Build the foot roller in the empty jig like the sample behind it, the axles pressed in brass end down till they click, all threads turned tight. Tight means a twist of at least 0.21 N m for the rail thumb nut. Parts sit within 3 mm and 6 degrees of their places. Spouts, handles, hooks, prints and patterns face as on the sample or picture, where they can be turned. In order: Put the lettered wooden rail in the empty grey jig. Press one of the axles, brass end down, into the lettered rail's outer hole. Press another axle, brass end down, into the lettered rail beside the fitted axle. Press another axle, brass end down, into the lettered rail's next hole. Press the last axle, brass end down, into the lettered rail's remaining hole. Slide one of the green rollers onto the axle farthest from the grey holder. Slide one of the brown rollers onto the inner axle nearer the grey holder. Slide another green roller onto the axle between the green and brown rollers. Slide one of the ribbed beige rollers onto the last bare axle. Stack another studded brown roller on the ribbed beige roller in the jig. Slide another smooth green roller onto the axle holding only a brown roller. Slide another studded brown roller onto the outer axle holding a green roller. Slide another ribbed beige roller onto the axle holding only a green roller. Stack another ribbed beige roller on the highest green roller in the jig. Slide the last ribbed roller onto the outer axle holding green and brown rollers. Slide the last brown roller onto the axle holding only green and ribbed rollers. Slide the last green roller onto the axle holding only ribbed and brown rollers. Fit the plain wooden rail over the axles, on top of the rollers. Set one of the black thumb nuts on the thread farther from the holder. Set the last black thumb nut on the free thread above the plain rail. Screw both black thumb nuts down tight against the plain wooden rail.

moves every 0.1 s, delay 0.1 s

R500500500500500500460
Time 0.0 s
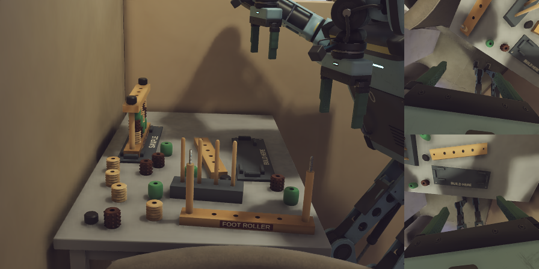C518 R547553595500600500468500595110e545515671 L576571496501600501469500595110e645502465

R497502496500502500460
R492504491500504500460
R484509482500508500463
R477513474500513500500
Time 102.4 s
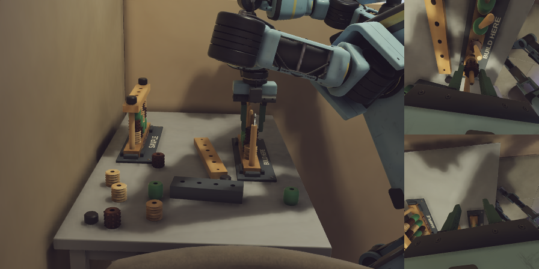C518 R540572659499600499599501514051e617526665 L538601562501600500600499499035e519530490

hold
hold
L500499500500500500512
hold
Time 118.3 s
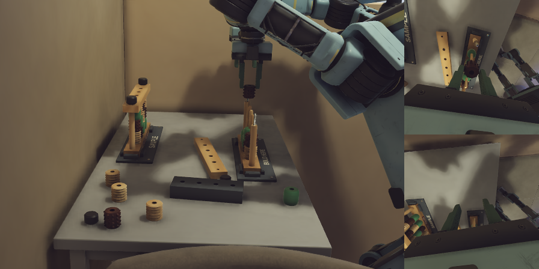C518 R540573659499600499599501514051e617526665 L538578597501600499600499499035e521511523

L500500500
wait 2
L500505500
L500511500
L499514500
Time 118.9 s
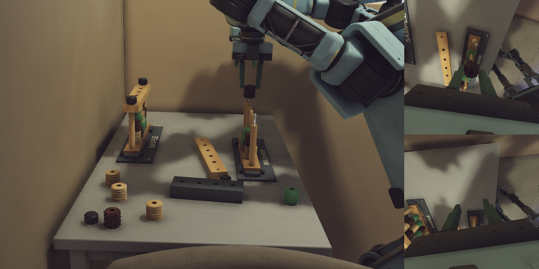C518 R540572659499600499599501514051e617526665 L538579597501600499600499499035e521511524

L499516500
L500523500
L500530500e494513505
L500535500e489525505
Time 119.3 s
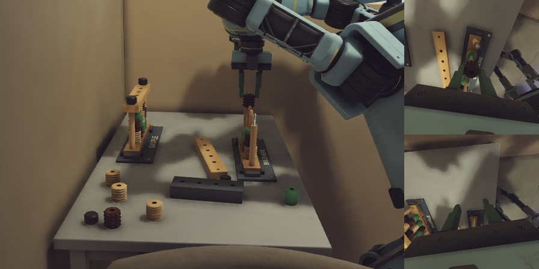C518 R540572659499600499599501514051e617526665 L538587597501600499600499499035e520513525

L500535500e489526504
L500528500e493517503
L500518500e497508503
L500509500e499503502
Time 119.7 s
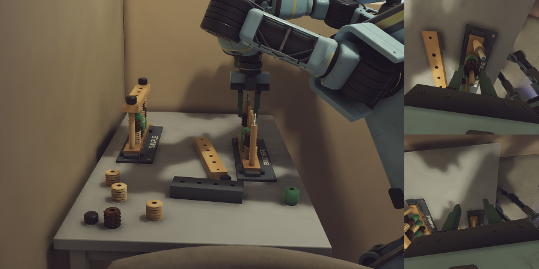C518 R540572659499600499599501514051e617526665 L538601597501600499600499499035e516523527

Le499503500
hold
hold
L500500500500500500512
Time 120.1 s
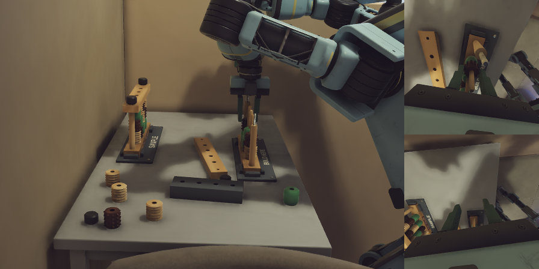C518 R540573659499600499599501514051e617526665 L538603597501600499600499499035e516524528

hold
hold
hold
L500498500
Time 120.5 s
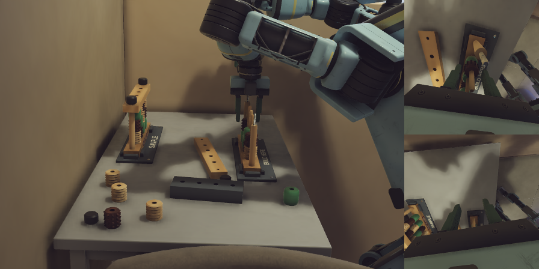C518 R540572659499600499599501514051e617526665 L538603597501600499600499499047e516524528

L500491500
L500481500
L501469500
L500459500
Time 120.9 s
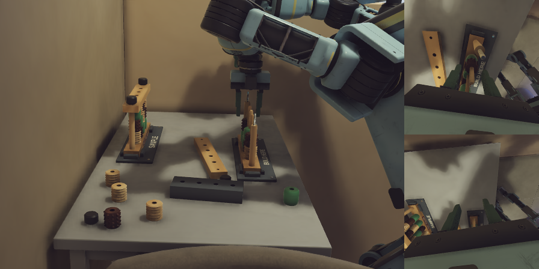C518 R540572659499600499599501514051e617526665 L538597597501600499600499499047e516522527

L498459498
L495464496
L486472489500500500500
L477479482500500500503e499502475
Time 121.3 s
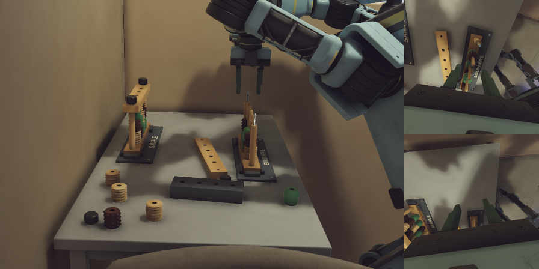C518 R540572659499600499599501514051e617526665 L537580596501600499600499499047e519515523

L468488475e497509469
L462495470e498512466
L459502468e498515466
L461508469e499516469
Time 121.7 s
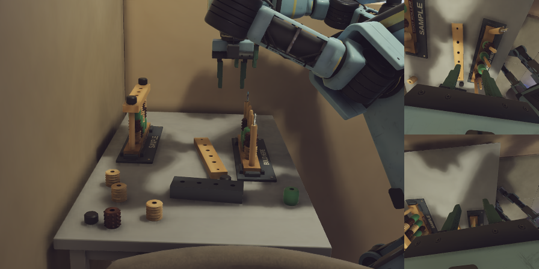C518 R540573659499600499599501514051e617526665 L522576584501600500600499499050e519518509

L461512469e500517472
L461515469e501518473
L461517469e501519476
L462518470
